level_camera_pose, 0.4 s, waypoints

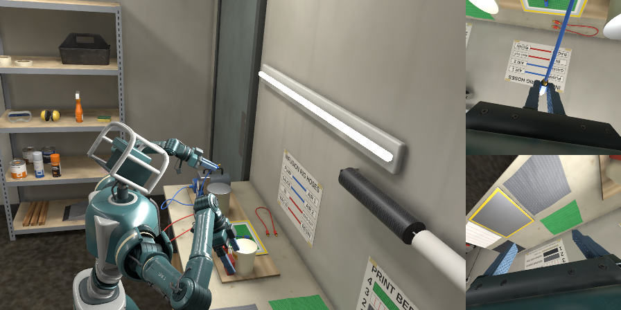R 62 810 1066, 47 88 -7, 13 0 99, 110. L -32 758 1648, 90 43 7, -8 0 100, 16. Base. Camera 1137, 3 39 92, 100 -7 0
R515703517547588493513500599110 L492690662590543507492500600016 B500500500

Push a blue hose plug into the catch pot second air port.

R515703516 L480709671580559510488500599000
